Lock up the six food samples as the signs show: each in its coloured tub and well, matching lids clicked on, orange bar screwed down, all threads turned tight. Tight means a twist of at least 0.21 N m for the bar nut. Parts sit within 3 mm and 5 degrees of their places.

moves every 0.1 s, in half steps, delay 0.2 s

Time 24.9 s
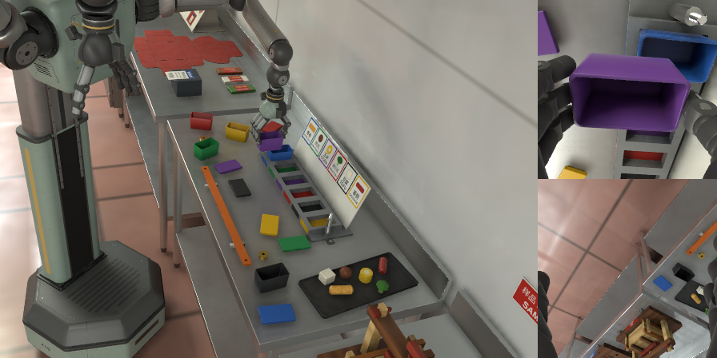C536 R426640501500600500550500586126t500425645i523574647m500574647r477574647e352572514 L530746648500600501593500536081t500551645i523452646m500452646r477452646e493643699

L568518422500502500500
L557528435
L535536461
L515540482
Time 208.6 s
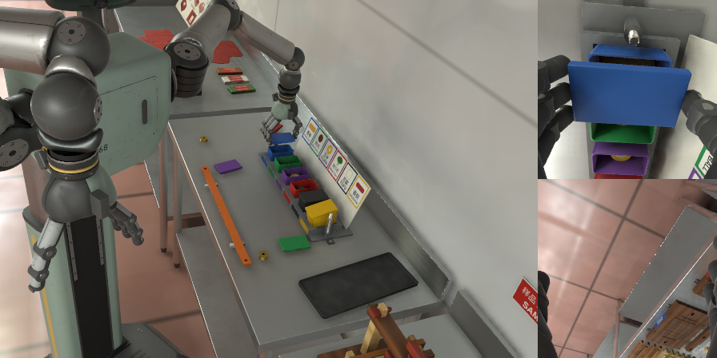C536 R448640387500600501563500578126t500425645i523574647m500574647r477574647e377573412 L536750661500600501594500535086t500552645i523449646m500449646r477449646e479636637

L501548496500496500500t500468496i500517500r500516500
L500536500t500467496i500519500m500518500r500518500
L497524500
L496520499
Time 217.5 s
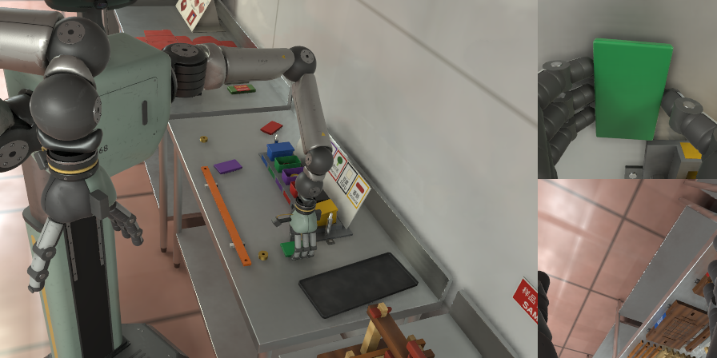C536 R448640387500600501563500578126t500425645i523574647m500574647r477574647e377573412 L549773543500600500469500595052t500536645i523466647m500466647r477466647e535652597

Lt500505500i500494500m500495500r500495500
Lt500507500i500491500m500493500r500493500
Lt500506500i500491500
Lt500503500i500495500m500497500r500497500
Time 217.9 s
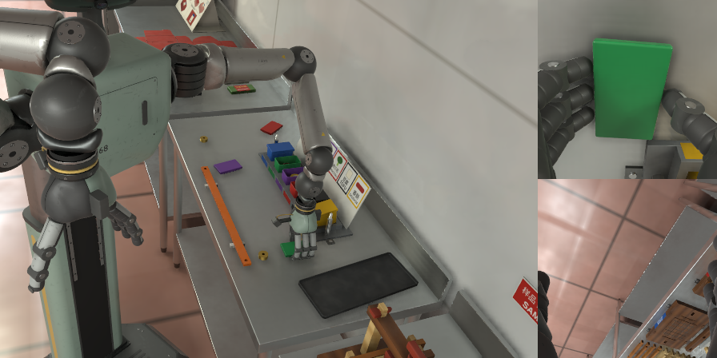C536 R448640387500600501563500578126t500425645i523574647m500574647r477574647e377573412 L549773543500600500469500595060t500540645i523462647m500462647r477462647e535652597

Li500499500
Li500501500
L497488500500510500500i500502500
L497470500500526500500
L497460503500546500500t500504500i500498500m500496500r500496500
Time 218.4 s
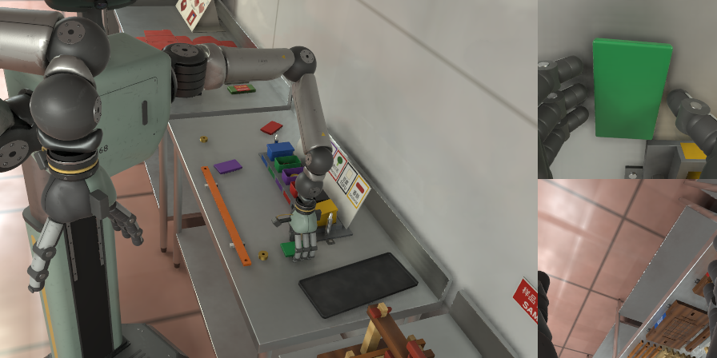C536 R448640387500600501563500578126t500425645i523574647m500574647r477574647e377573412 L549773543500600500470500595065t500542645i523458647m500460647r477460647e534651597

L496468505500562500500t500507500i500494500m500493500r500493500
L496476505500572500500t500510500i500490500m500490500r500490500
L496480507500572500500t500512500i500488500m500488500r500488500
L496482507500574500500t500513500i500488500m500488500r500488500
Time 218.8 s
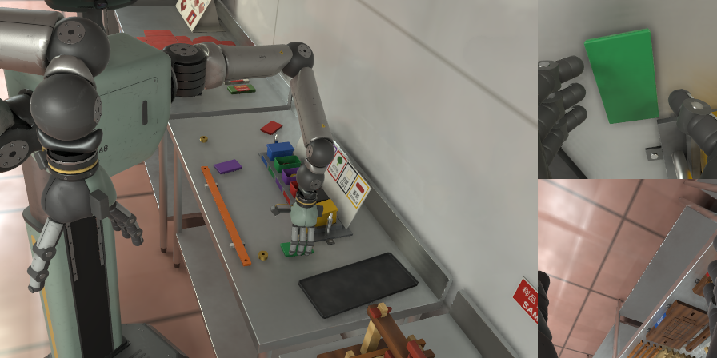C536 R448640387500600501563500578126t500425645i523574647m500574647r477574647e377573412 L548766544500600500508500600073t500546645i523455647m500455647r477455647e532649601

L495482506500574500500i500491500m500491500r500491500
L495482506500572500500
L496480505500572500500
L496478507500574500500
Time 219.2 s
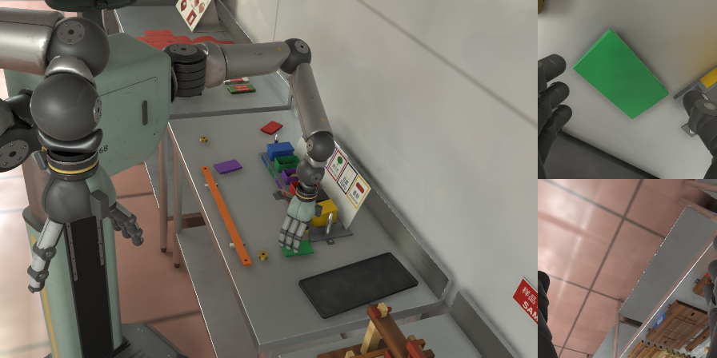C536 R448640387500600501563500578126t500425645i523574647m500574647r477574647e377573412 L548762545500600499560501580098t500558645i523442647m500442647r477442647e530649604

L496476507500574500500
L495480506501556498500
L497488503501528498500
hold
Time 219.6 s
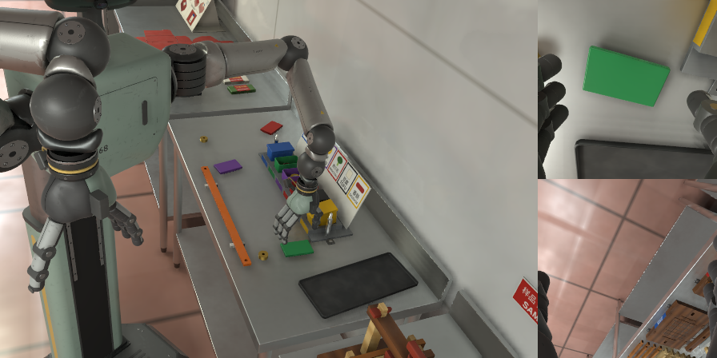C536 R448640387500600501563500578126t500425645i523574647m500574647r477574647e377573412 L548758546499600500593501538101t500560645i523441647m500441647r477441647e528648606

L497498500
hold
L500510494
L503532484498502499500
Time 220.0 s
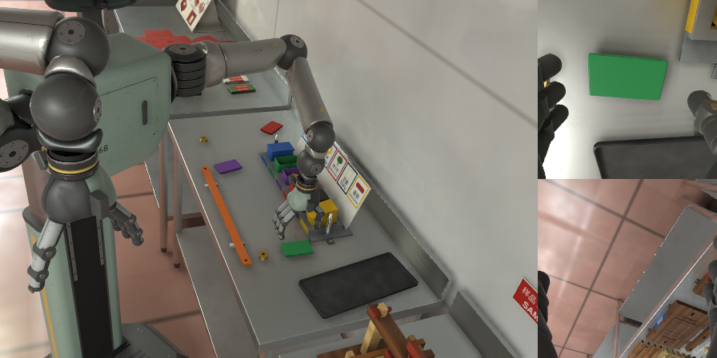C536 R448640387500600501563500578126t500425645i523574647m500574647r477574647e377573412 L548757547500600500595500531101t500560645i523441647m500441647r477441647e528648607

L504548480
L503556484
L499552492
L497542497
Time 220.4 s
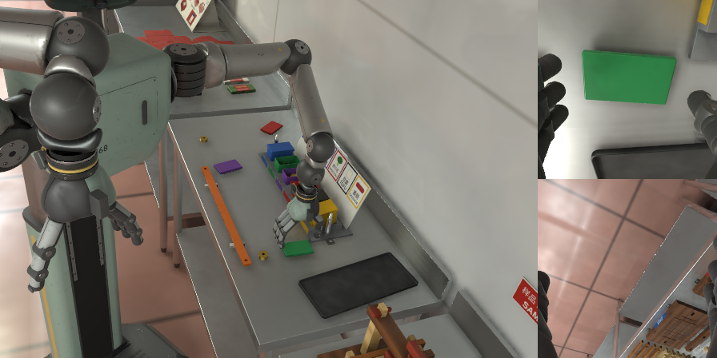C536 R448640387500600501563500578126t500425645i523574647m500574647r477574647e377573412 L549766543500600500595500531101t500560645i523441647m500441647r477441647e533650600

L497524500
L497508500
L497500500
hold
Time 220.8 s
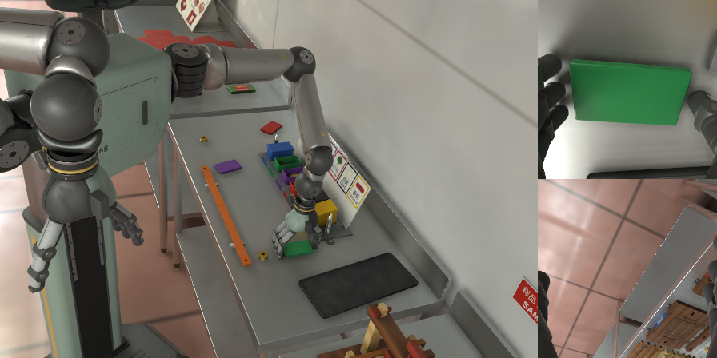C536 R448640387500600501563500578126t500425645i523574647m500574647r477574647e377573412 L549773543500600500595500531101t500560645i523441647m500441647r477441647e534652597

hold
Lt500495500i500502500m500503500r500503500
Lt500492500i500506500m500506500r500506500
Lt500489500i500509500m500509500r500509500
Li500511500m500510500r500510500
Lt500501500i500499500m500501500r500500499
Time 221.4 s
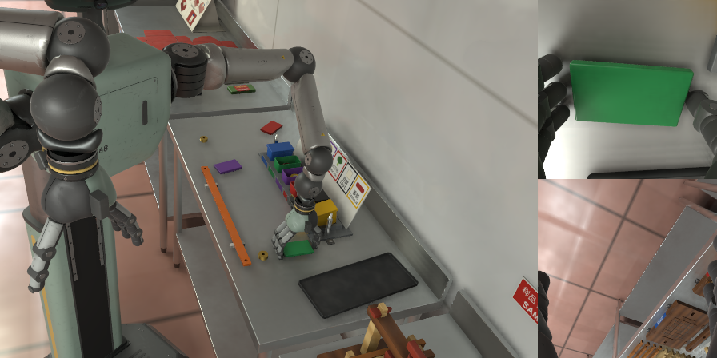C536 R448640387500600501563500578126t500425645i523574647m500574647r477574647e377573412 L548773543500600500595500531090t500554645i523445647m500446647r477447647e534652597

Lt500497500i500499500m500501500r500501500
Lt500491501i500500501m500502501r500502501
hold
L499480502t500489500i500506500m500506500r500507500
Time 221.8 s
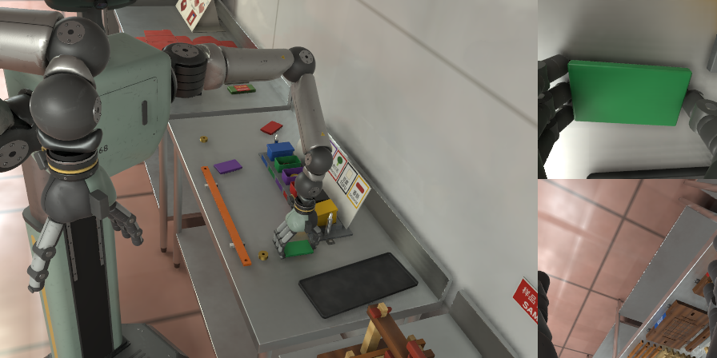C536 R448640387500600501563500578126t500425645i523574647m500574647r477574647e377573412 L549773543500600500595500531087t500553645i523447647m500448647r477448647e534652597

L498444506m500508500r500508500
L498418524
L495406553m500506500
L492422584i500504500r500506500
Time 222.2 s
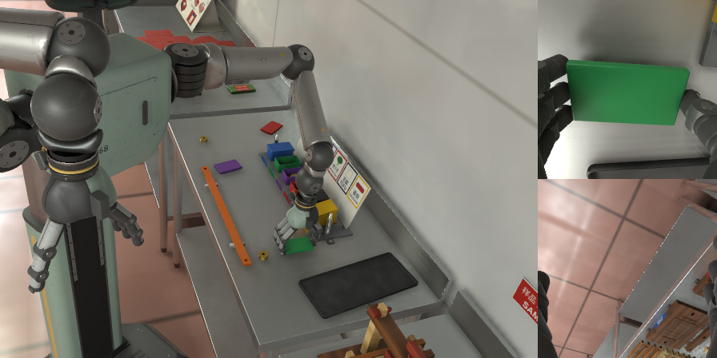C536 R448640387500600501563500578126t500425645i523574647m500574647r477574647e377573412 L549765544500600499595500531086t500552645i523448647m500449647r477449647e530649604

L493454611502498501500
L493480627e405504579
L491492629500498500500e402510570
L490496630500496500500e404510558
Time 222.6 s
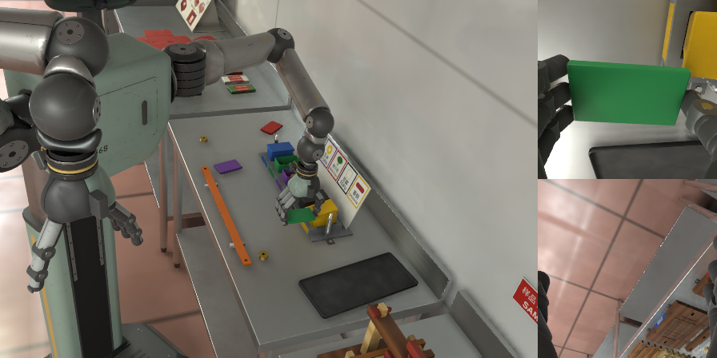C536 R448640387500600501563500578126t500425645i523574647m500574647r477574647e377573412 L547751567500600500595500531086t500552645i523448647m500449647r477449647e512648622

L490498627e417504543
L490498630e421502535
L491496629500498500500
L491496626501496498500
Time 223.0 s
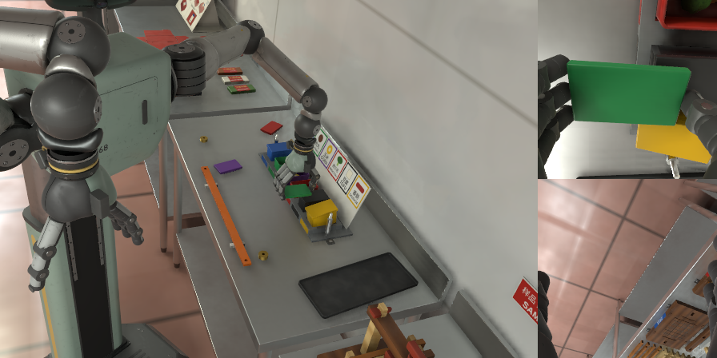C536 R448640387500600501563500578126t500425645i523574647m500574647r477574647e377573412 L546751596500600499594501533086t500552645i523448647m500449647r477449647e491649634

L490498630
L491496623e463494510
L492496619500498500500e476496506
L493496601e489496504
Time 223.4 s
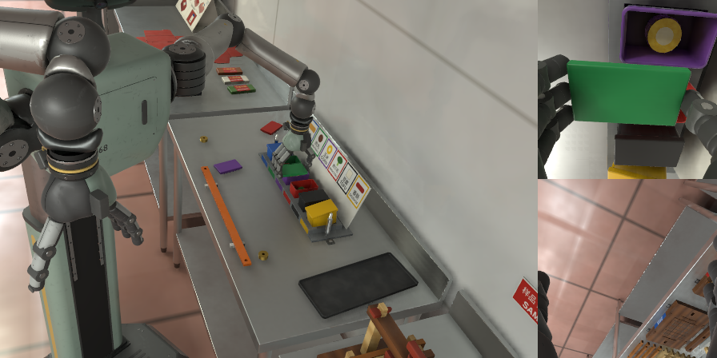C536 R448640387500600501563500578126t500425645i523574647m500574647r477574647e377573412 L544751624500600499594500535086t500552645i523448647m500449647r477449647e480647637

L492498587e496492502
L495498556e500494500
L496496523503500500500
L497496503
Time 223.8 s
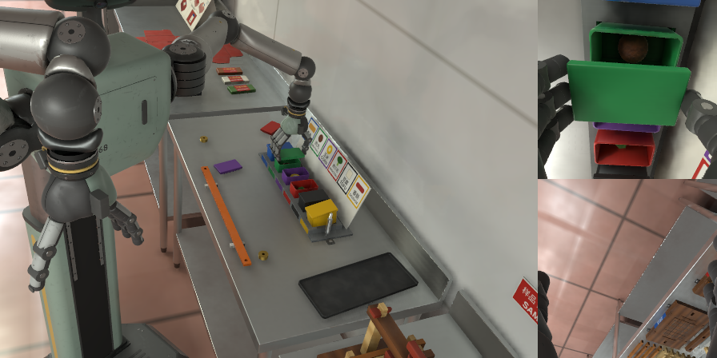C536 R448640387500600501563500578126t500425645i523574647m500574647r477574647e377573412 L543751641500600498593501536086t500552645i523448647m500449647r477449647e478646638

hold
hold
L494524498503496497500t500481499i500508500m500510500r500510500
L493546496505494497500t500470497i500514501m500516500r500516500
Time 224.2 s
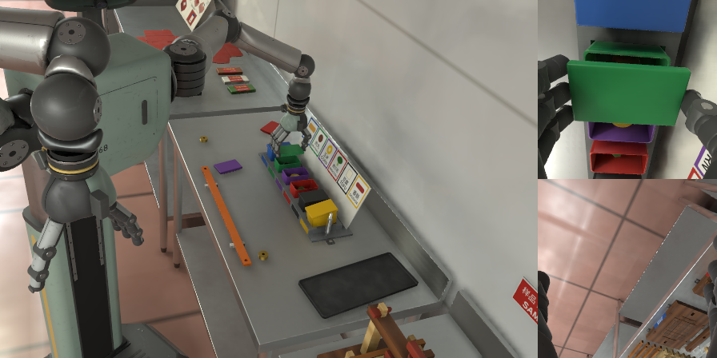C536 R448640387500600501563500578126t500425645i523574647m500574647r477574647e377573412 L543751643500600500593500535086t500552645i523448647m500449647r477449647e478646638

L495546496505496497500t500469496i500515500m500517500r500517500e504522498
L498534499t500468495i500517499m500518499r500519499
L497524500i500516499
L496524502i500517500
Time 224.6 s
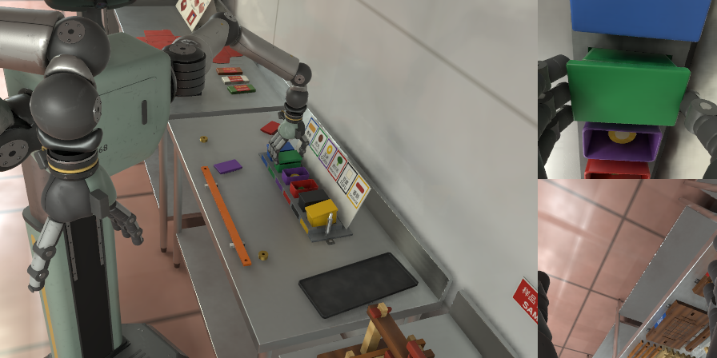C536 R448640387500600501563500578126t500425645i523574647m500574647r477574647e377573412 L543759642502600503592497538084t500551645i523449647m500449647r477449647e479649637

L496532502
L497538503
hold
L496518502
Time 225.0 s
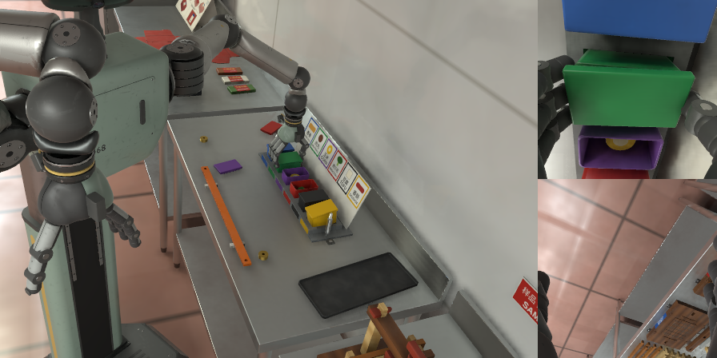C536 R448640386500600501563500578126t500425645i523574647m500574647r477574647e377573412 L543763642502600503592497538080t500549644i523452646m500452646r477451646e481650637

hold
hold
L495520503
L495524503
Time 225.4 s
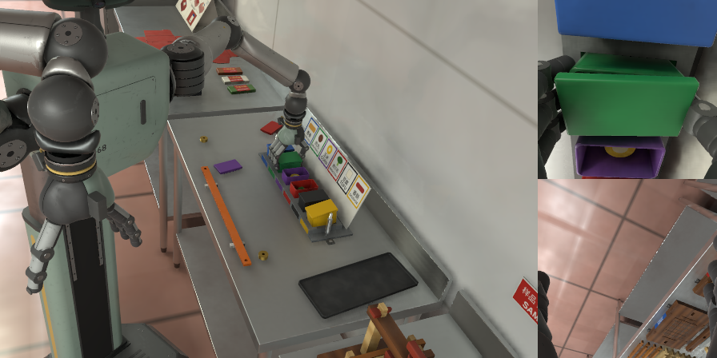C536 R448640386500600501563500578126t500425645i523574647m500574647r477574647e377573412 L543763642502600502592497538080t500549644i523452646m500451646r477451646e481650637

L495526503
hold
hold
hold
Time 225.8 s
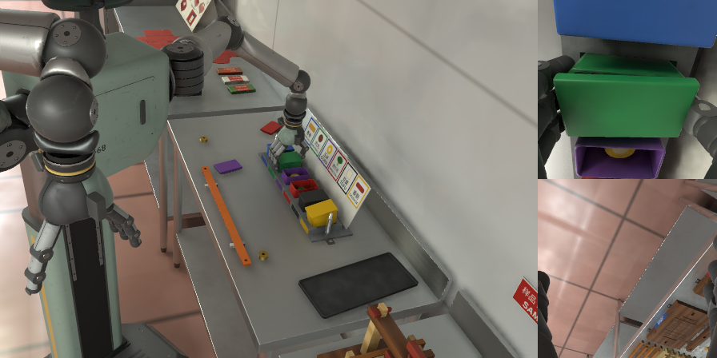C536 R447640386500600501563499578126t500425645i523574647m500574647r477574647e377573412 L543763642502600502592497538080t500549644i523452646m500451646r477451646e482650637

L493502502t500473497i500513500m500515500r500515500
L493484502t500480499i500509500m500511500r500511500
L496484502t500493500i500503500m500504500r500504500
L496486499t500501500i500500499m500500499r500500499
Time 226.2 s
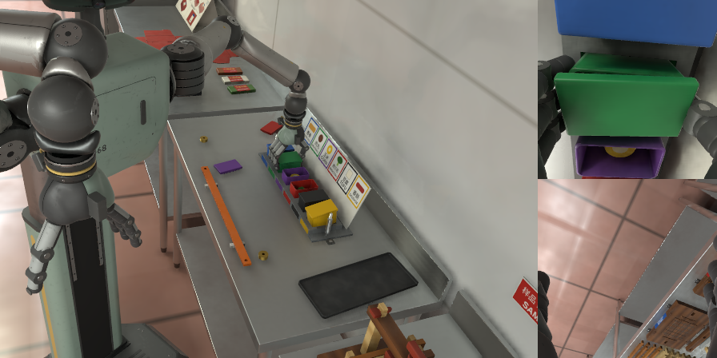C536 R449640387499600500563500578126t500425645i523574647m500574647r477574647e377573412 L543762643501600502592498538080t500549644i523451647m500451646r477450646e480649637

Li500499500m500499500r500499500
hold
Lt500500499i500499500m500499500r500499500
Lt500502500i500498500m500497500r500498500
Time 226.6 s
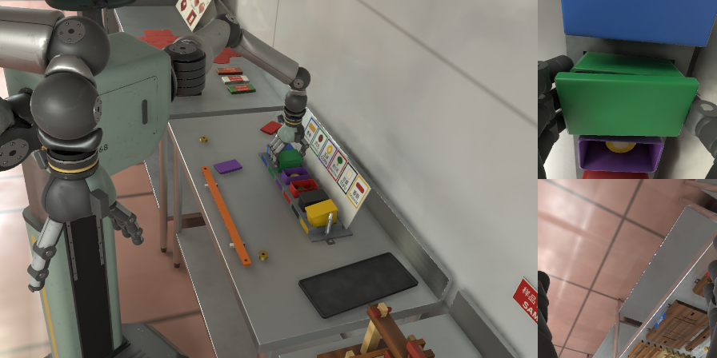C536 R448640387500600501563500578126t500425645i523574647m500574647r477574647e377573412 L543761642502600503592497538084t500551644i523450646m500449646r477448646e480649637

Lt500507500i500494500m500495500r500495500
L497498500t500512501i500491501m500492501r500492501
Lt500509501i500493500r500494501
Lt500505501i500497500m500497501r500497501
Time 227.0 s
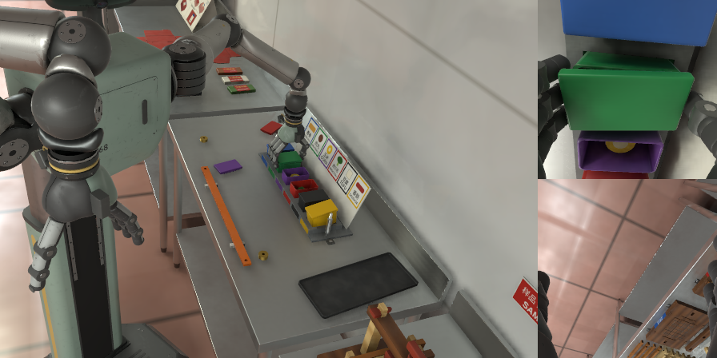C536 R448640387500600500563500578126t500425645i523574647m500574647r477574647e377573412 L543761642502600502592498538094t500556644i523445647m500444646r477444646e480649637

Lt500500501
Lm500501500r500501500
Lt500499500
hold
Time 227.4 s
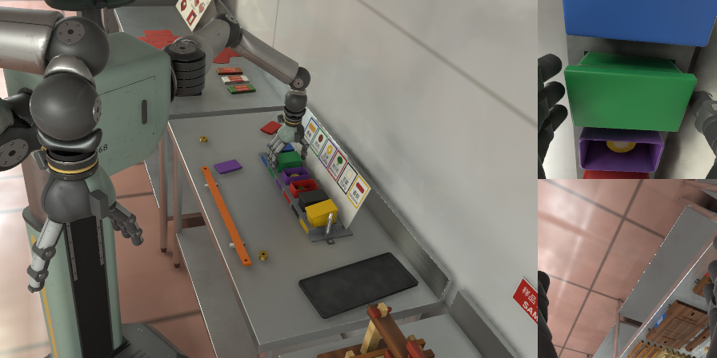C536 R448640387500600501563500578126t500425645i523574647m500574647r477574647e377573412 L543761642502600503592498538101t500560645i523442647m500441647r477441647e480649637

L498496499
L498492499e494508500
L496482499e490502502
L497474500
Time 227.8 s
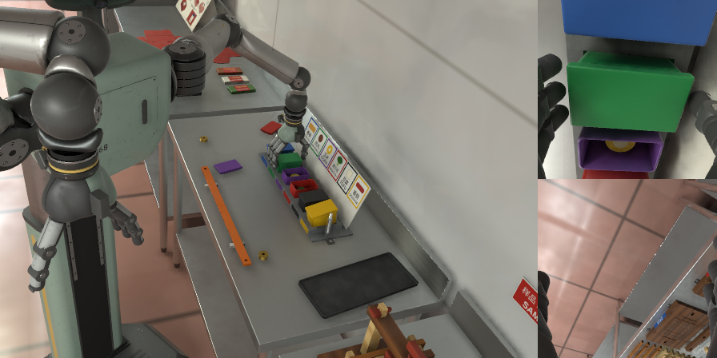C536 R448640387500600501563500578126t500425645i523574647m500574647r477574647e377573412 L543760642502600502592498538100t500560645i523442647m500442647r477442647e479649637

L496482502
hold
hold
L498498499t500499500i500501500m500501500r500501500
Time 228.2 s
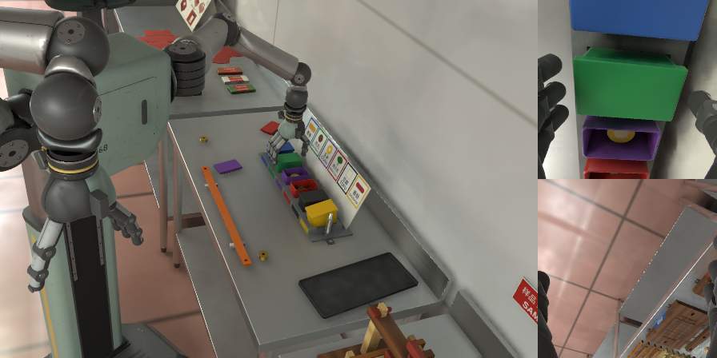C536 R448640387500600501563500578126t500425645i523574647m500574647r477574647e377573412 L543757642502600503592498538100t500560645i523442647m500442647r477442647e478648638

Lt500495500i500505500m500504500r500505500
Lt500492500i500508500m500508500r500508500
Lt500489500i500510500m500510500r500511500
Lt500491500i500511500m500511500r500511500
Lt500493500i500512500m500511500r500512500
Lt500505500i500499500m500499500r500501500
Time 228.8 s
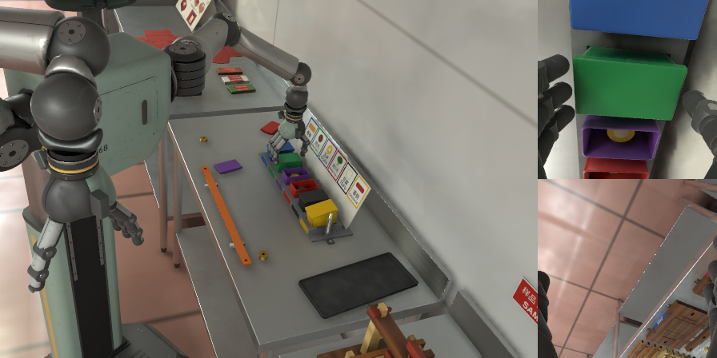C536 R448640387500600501563500578126t500425645i523574647m500574647r477574647e377573412 L543757642502600503592497538085t500552645i523450647m500450647r477450647e478648638

Lt500499501i500501500m500501500r500502500
Lt500497501i500501500m500501500
L500504500t500491500i500506500m500506500r500507500
L499504502t500490500i500507500m500507500r500508500
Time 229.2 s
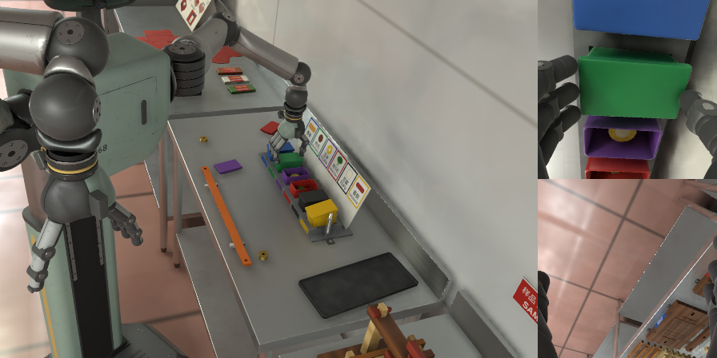C536 R448640387500600501563500578126t500425645i523574647m500574647r477574647e378573412 L543757642502600503592498538082t500552645i523453647m500452647r477452647e478648638

L499504502t500490500i500508500m500508500r500509500
Lt500490500m500508500
Lt500490500i500508500m500508500r500509500
L502504501t500490500
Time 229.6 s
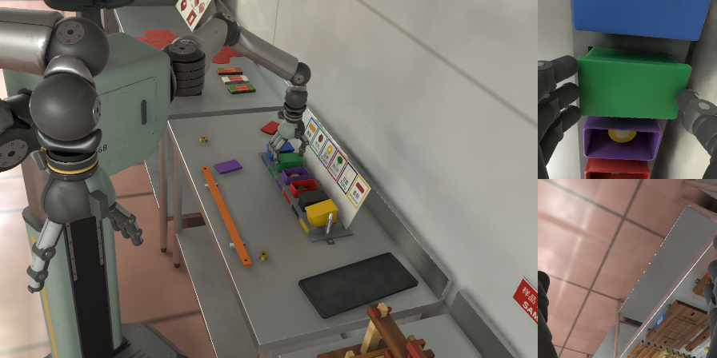C536 R448640387500600501563500578126t500425645i523574647m500574647r477574647e378573412 L542757642502600503592497538077t500549645i523455647m500454647r477454647e478648638

Lt500490500i500508500m500508500r500509500
L502510501
L503516503t500490499i500508499m500509499
L503518503t500489499i500509499r500510499
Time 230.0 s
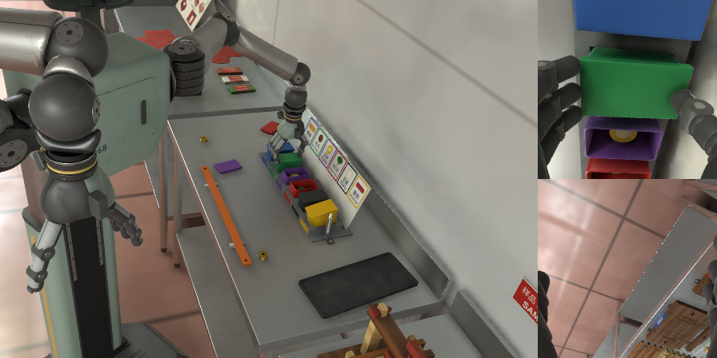C536 R448640387500600501563500578126t500425645i523574647m500574647r477574647e378573412 L542757642502600503592497538073t500546645i523456647m500455647r477455647e478648638

L503520503t500488499m500510499
L503522503t500487500i500510500r500511500
L505524504t500486500m500510500r500511500
Lt500485500i500511500m500511500r500512500
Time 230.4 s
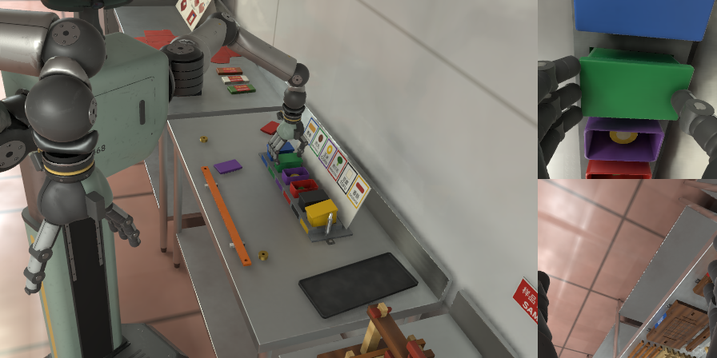C536 R447640386500600501563499578126t500425645i523574647m500574647r477574647e378573412 L542758642503600503592496538073t500546644i523456646m500455646r477455646e478648638

hold
Lt500483499i500512500m500512500r500513500
hold
L503520503
L497504495
L487486484
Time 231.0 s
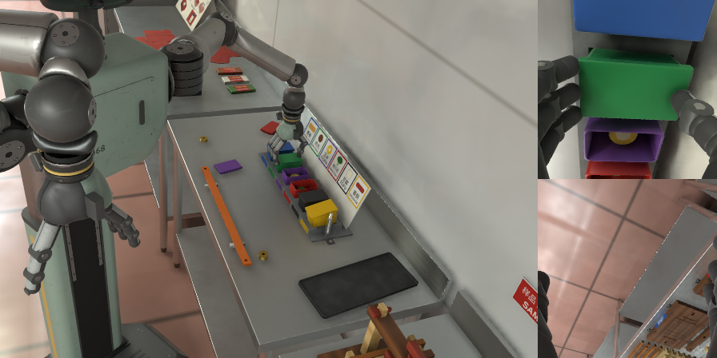C536 R447640386500600501563499578126t500425645i523574647m500574647r477574647e378573412 L542758642504600504592495538073t500546645i523456647m500455646r477455646e477648638

L473476470
L461472459
L462482468i500508499m500506499e476500504
L469496481t500479498e492504501
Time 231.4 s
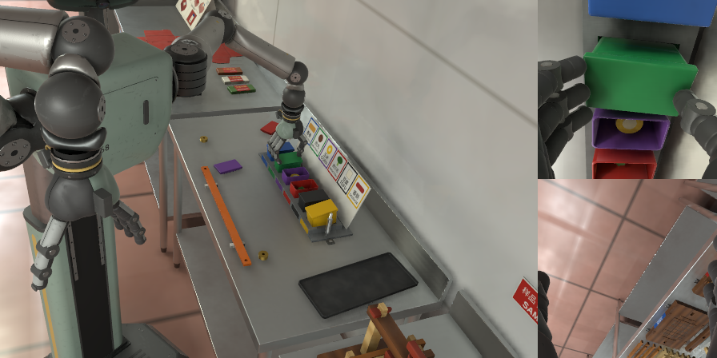C536 R449640388499600500563500578126t500425645i523574647m500574647r477574647e378573412 L540753638504600504592495539066t500549645i523465647m500465646r477466646e472646639

hold
hold
hold
hold
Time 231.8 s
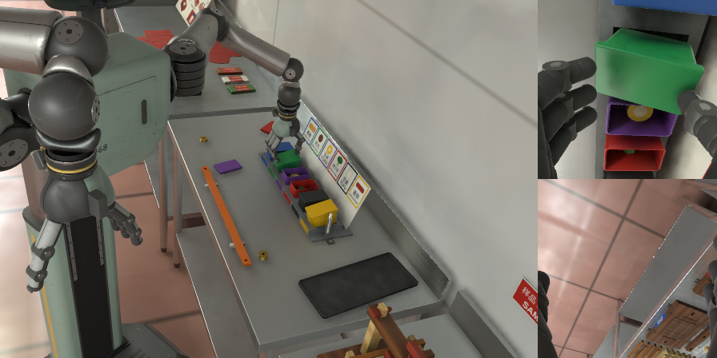C536 R448640387500600501563500577126t500425645i523574647m500574647r477574647e377573412 L538751636505600504592493539065t500551645i523467646m500467646r477467646e470646639

hold
L497498500500500500500
hold
hold
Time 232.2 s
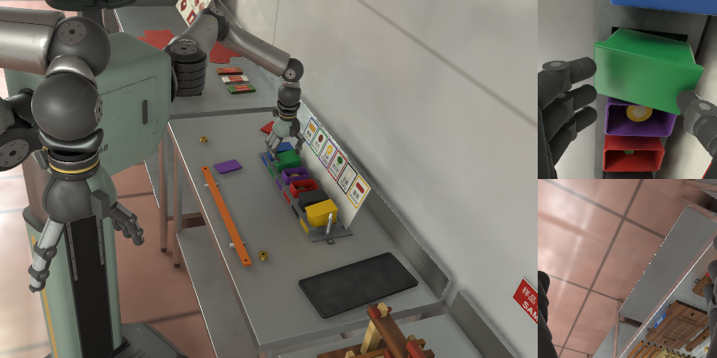C536 R448640387500600501563500578126t500425645i523574647m500574647r477574647e377573412 L539751636507600505592491539061t500546645i523467646m500467646r477467646e469646639

L488504495t500485499
hold
Lt500501501i500496501m500496501r500496501
L476510491496502507500t500495501
L463516485495502512500t500494500r500496500
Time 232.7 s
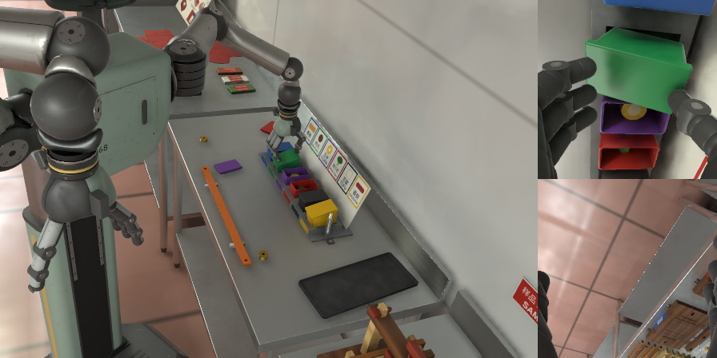C536 R448640387500600501563500578126t500425645i523574647m500574647r477574647e377573412 L539751636508600505592491539059t500543645i523467646m500467646r477467646e469646639

L465516486495502512500t500488500i500498500m500498500
R497500500 Lt500480500
Lt500474500
L482512493t500470500
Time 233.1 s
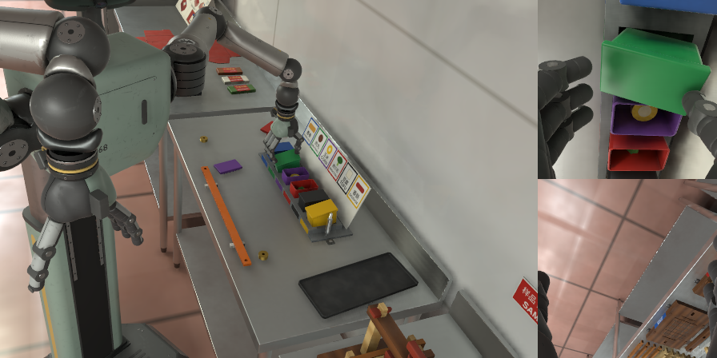C536 R448640387500600501563500578126t500425645i523574647m500574647r477574647e377573412 L536751635506600505592493539076t500557644i523463647m500463647r477463647e468645639

Lt500466499
Lt500463498
Lt500461497
Lt500459495 B497502504
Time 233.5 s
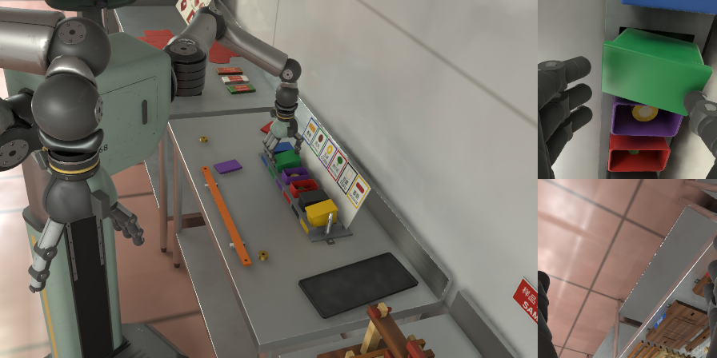C536 R448640387500600501563500578126t500425645i523574647m500574647r477574647e377573412 L537751635506600505592492539074t500555645i523463647m500463647r477463647e468645639

Lt500457494 B489507518
Lt500457493 B479513536
Lt500459492 B471517548
Lt500458491 B471517548
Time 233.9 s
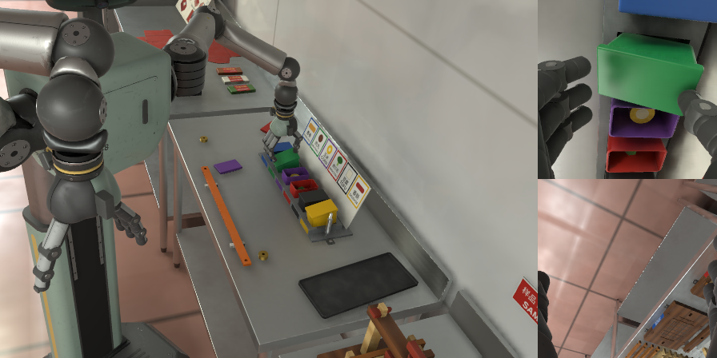C536 R454641392499600501559499581126t500425645i523574647m500574647r477574647e381573415 L532749644509599506590490542069t500550645i523463647m500463647r477463647e459645647

Lt500480496 B476515539
Lt500513503 B488508519
Lt500523506
Lt500521504
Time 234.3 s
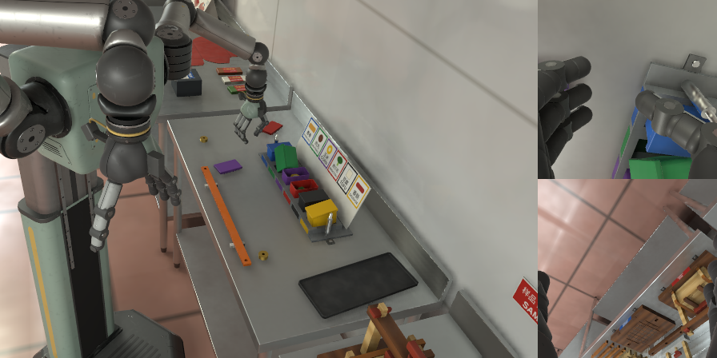C536 R461638414500600499550501587126t500425645i523574647m500574647r477574647e389573424 L506754671503600503585496553034t500515639i523463647m500463646r477463647e441646663

Lt500513502
hold
hold
hold
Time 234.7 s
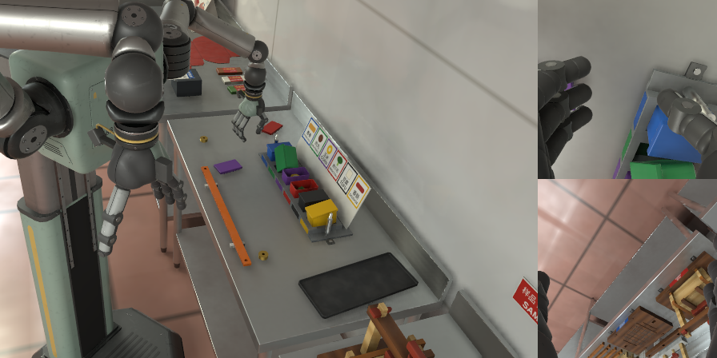C536 R463641407499600501550499587126t500425645i523574647m500574647r477574647e389573423 L508752666501600504585497552056t500536645i523463647m500463646r477463647e443646662

hold
hold
L501496493
L498496496500502500500t500501500i500499500m500499500
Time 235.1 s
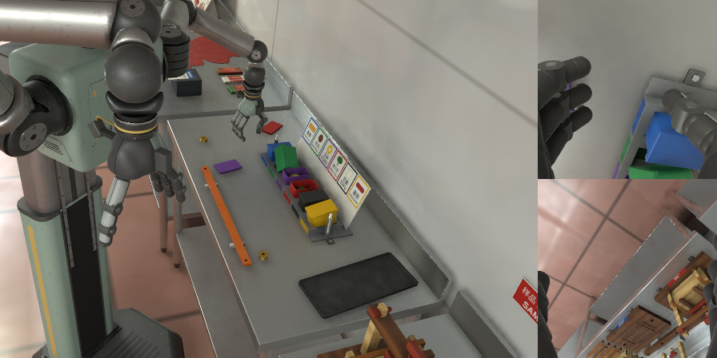C536 R462640412500600500550500587126t500425645i523574647m500574647r477574647e389573423 L507753669501600503585497553057t500538645i523463647m500463646r477463647e443646663

R496498502 L487500484500522500500t500505500i500496500m500496500r500496500
L477504468500550500500
L472506461499564502500e487486500
L475504461499568502500t500502500e487488500
